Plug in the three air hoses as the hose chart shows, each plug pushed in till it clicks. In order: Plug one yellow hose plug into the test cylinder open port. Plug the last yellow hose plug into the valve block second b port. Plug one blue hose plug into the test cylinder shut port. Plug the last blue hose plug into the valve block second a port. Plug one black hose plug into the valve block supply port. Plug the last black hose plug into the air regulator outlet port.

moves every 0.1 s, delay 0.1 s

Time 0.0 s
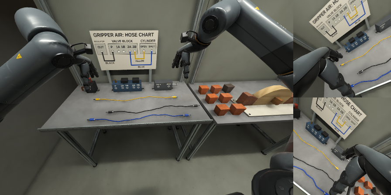C539 R538546364500600499482501598096t517487622i529606624m506607625r482607621e607537292 L435552348500600499518500402096t517513622i529394623m506393625r482393621e382554272

hold
B504500499
B514500497
B528500494
B540500490
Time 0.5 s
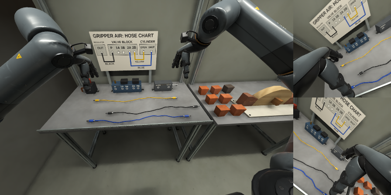C539 R538546364500600500482500598096t517487622i529606624m506607625r482607621e607537293 L435552349500600500518500402096t517513622i529394623m506393625r482393621e382555272

B550499488
B556499486
B558499487
B557499488
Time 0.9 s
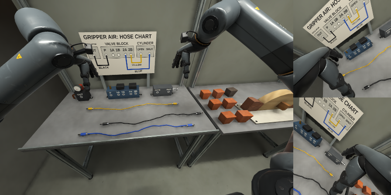C539 R538547364500600499482501598096t517487622i529606624m506607625r482607621e607537289 L435552348500600499518499402096t517513622i529394623m506393625r482393621e383554268

B552499489
B544500491
B533500494
B519500496
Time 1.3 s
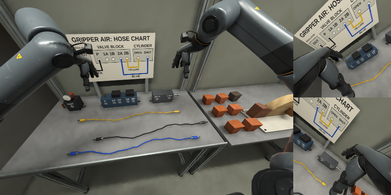C539 R538547364500600499482501598096t517487622i529606624m506607625r482607621e607537291 L435553348500600499518499402096t517513622i529394623m506393625r482393621e383554271

hold
hold
hold
hold
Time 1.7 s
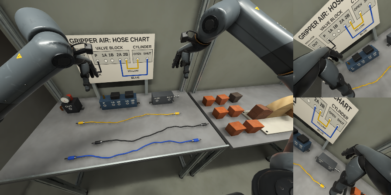C539 R538546364500600499482501598096t517487622i529606623m506607625r482607621e607537293 L435552348500600500518500402096t517513622i529394623m506393625r482393621e382554273

hold
hold
hold
hold
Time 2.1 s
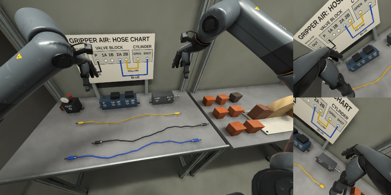C539 R538547364500600499482501598096t517487622i529606623m506607625r482607621e607537292 L435552348500600499518499402096t517513622i529394623m506393625r482393621e382554272

R500498499 L500498499
R500495501e500494500 L500495500e500494500
R500488501e500487500 L500488501e500487500
R500480499e500481500 L500481500e500481500
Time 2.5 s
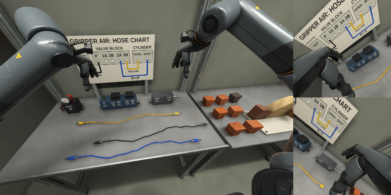C539 R538546364500600499482501598096t517487622i529606623m506607625r482607621e607537292 L435552348500600499518499402096t517513622i529394623m506393625r482393621e382555272

R500475498e499478501 L500475499e501478501
R500472499e499477502 L500472499e501476502
R500475500e499477501 L500474500e500476501
R500479501e500479500 L500479500e500478500
